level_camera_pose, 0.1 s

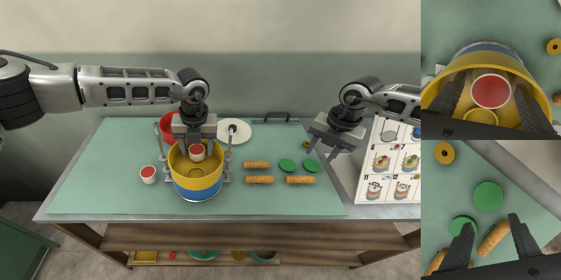R 324 423 349, 0 100 0, 77 0 -64, 45. L -39 408 350, 0 100 0, 100 0 0, 64. Base. Head 0 46. Camera 518, 0 72 69, 100 0 0
R581606337500600500577500436045 L490602338500600500600500500064 B500500500 E500500

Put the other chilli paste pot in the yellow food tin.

L490600338500600500600500500064
